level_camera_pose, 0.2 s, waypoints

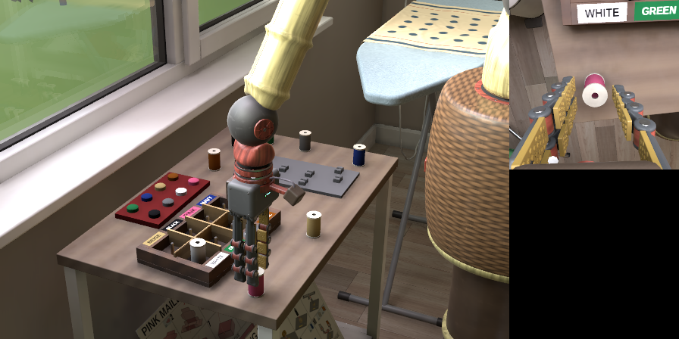R -5 740 1118, 0 100 1, 51 -1 86, 44. Camera 1541, 0 44 90, 100 1 0
R499685530500600501551499586044

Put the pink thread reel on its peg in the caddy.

R499686530500600501551499586021
